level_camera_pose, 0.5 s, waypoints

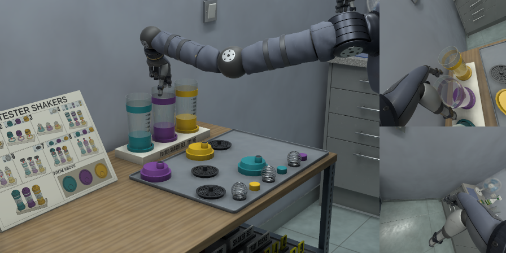R 568 289 2206, 0 100 0, -22 0 98, 96, tips 15 -12 123, 21 106 124, 4 106 125, -13 107 122, -28 104 102. L -91 526 2012, 0 100 0, -17 0 -99, 96, tips 15 12 123, 24 -106 124, 6 -106 125, -10 -40 66, -21 -39 59. Base. Camera 738, 0 31 95, 100 0 0
R642572801500600500478500598096t500500500i500500500m500500500r500500500l500500500 L477631753500600500483500401096t500500500i500500500m500500500r500500500l500500500 B500500500

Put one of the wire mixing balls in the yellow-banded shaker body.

L496626744500600500460500408070t500480501i500516501m500516500
